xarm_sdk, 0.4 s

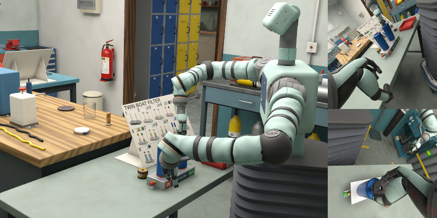R 392 -61 198, 3 -27 -96, -13 95 -27, 31, tips 12 18 104, 18 62 105, 3 61 105. L 378 340 148, -16 -10 -98, -50 87 -1, 21, tips 14 -16 90, 14 -63 92, 5 -36 62. Base. Camera 243 1534 722, 14 -96 -26, -99 -15 4
right.set_servo_cartesian([392.4, -60.6, 198.0, -164.4, -0.2, -172.3])
right.set_gripper_position(330)
right.move_thumb(12.5, 17.7, 104.1)
right.move_index(17.5, 61.9, 105.0)
right.move_middle(3.4, 61.2, 104.6)
left.set_servo_cartesian([377.9, 339.7, 148.3, -179.4, -10.7, -150.1])
left.set_gripper_position(221)
left.move_thumb(13.9, -16.2, 90.2)
left.move_index(13.8, -63.2, 91.5)
left.move_middle(5.2, -36.4, 61.9)
base.move(0.0, 0.0, 0.0)

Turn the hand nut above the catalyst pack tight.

right.set_servo_cartesian([391.8, -60.5, 199.7, -164.8, 0.1, -224.4])
right.set_gripper_position(173)
right.move_thumb(16.7, 47.6, 93.1)
right.move_index(16.8, 41.5, 99.0)
right.move_middle(3.8, 51.3, 101.5)
left.set_servo_cartesian([378.0, 339.7, 148.2, -179.5, -10.7, -150.1])
left.set_gripper_position(223)
left.move_thumb(13.9, -16.4, 90.2)
left.move_index(13.9, -63.4, 91.4)
left.move_middle(5.2, -36.5, 62.0)
base.move(0.1, -0.1, 0.0)
